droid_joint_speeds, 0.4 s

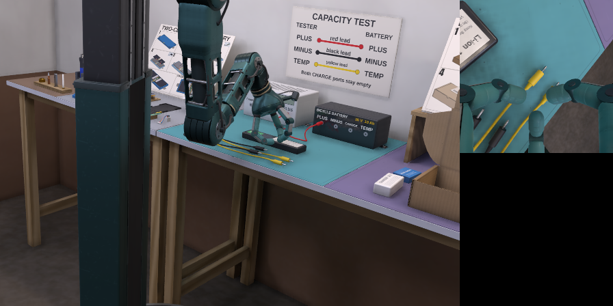R joints -73 3 123 -18 -96 153, 273 265 49, 42 -32 -85, -18 -95 27, 26, tips 0 -22 136, 19 11 137, -19 11 136. Torso joints 641. Base. Camera 354 -1216 512, -14 94 -32, 98 17 7

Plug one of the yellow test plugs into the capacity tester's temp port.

[0.02, -0.02, -0.02, 0.00, 0.05, 0.01, 0.83, 0.000, 0.004, 0.000, -0.004, -0.002, 0.000, 0.003, -0.001, -0.001, 0.000, 0.000, 0.000, 0.000]
